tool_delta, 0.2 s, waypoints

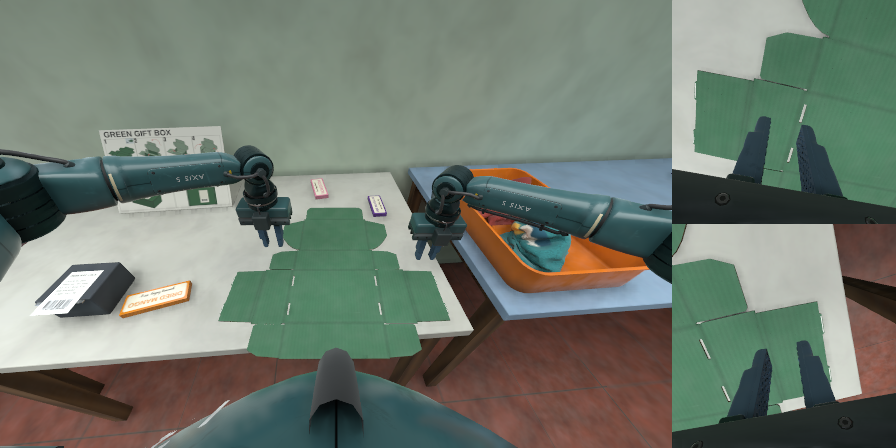R 231 441 385, 0 100 0, 100 0 0, 25. L -159 408 399, 0 100 -1, 100 0 1, 26. Base. Head 0 41. Camera 542, 0 66 75, 100 0 0

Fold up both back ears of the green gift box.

R555483558500500500475 L538452587500501501474 B500500500
